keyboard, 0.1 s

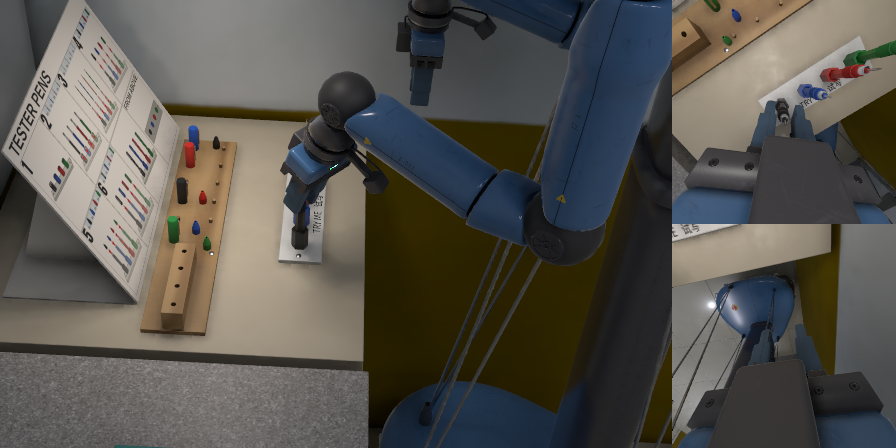R 176 937 1402, -1 100 0, 3 0 100, 30. L -6 981 1178, -25 94 24, 69 0 72, 23. Base. Camera 1943, 3 66 75, 100 -5 0

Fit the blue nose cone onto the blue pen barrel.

L> d5 r11 s5 q1 x1
